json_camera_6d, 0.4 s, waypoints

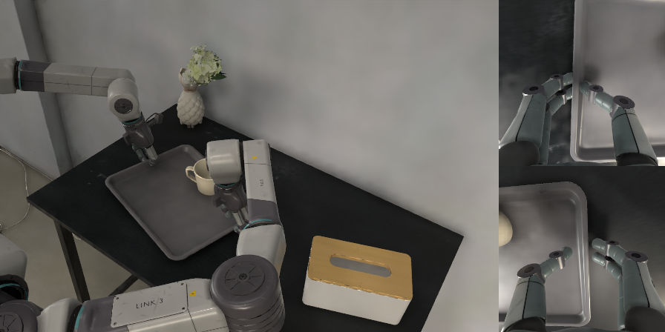R -38 133 1182, 7 64 77, 64 56 -52, 29, tips 0 -23 146, 12 23 146, -12 23 146. L -285 -13 1367, 15 68 71, 65 47 -59, 2, tips 0 5 142, 12 -16 147, -12 -12 146. Camera 908, 6 -76 -64
{"right": {"position": [-0.038, 0.133, 1.182], "rotation": [0.765, -0.529, 0.367, 0.640, 0.562, -0.525], "gripper": 0.029, "thumb": [0.000, -0.023, 0.146], "index": [0.012, 0.023, 0.146], "middle": [-0.012, 0.023, 0.146]}, "left": {"position": [-0.285, -0.013, 1.367], "rotation": [0.742, -0.556, 0.374, 0.652, 0.471, -0.594], "gripper": 0.002, "thumb": [0.000, 0.005, 0.142], "index": [0.012, -0.016, 0.147], "middle": [-0.012, -0.012, 0.146]}}

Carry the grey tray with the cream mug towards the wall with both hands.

{"right": {"position": [-0.040, 0.150, 1.196], "rotation": [0.765, -0.529, 0.367, 0.640, 0.561, -0.524], "gripper": 0.015, "thumb": [0.000, -0.015, 0.146], "index": [0.012, 0.016, 0.146], "middle": [-0.012, 0.017, 0.146]}, "left": {"position": [-0.285, -0.013, 1.367], "rotation": [0.749, -0.554, 0.364, 0.645, 0.483, -0.592], "gripper": 0.000, "thumb": [0.000, -0.005, 0.138], "index": [0.012, 0.008, 0.134], "middle": [-0.012, 0.005, 0.137]}}
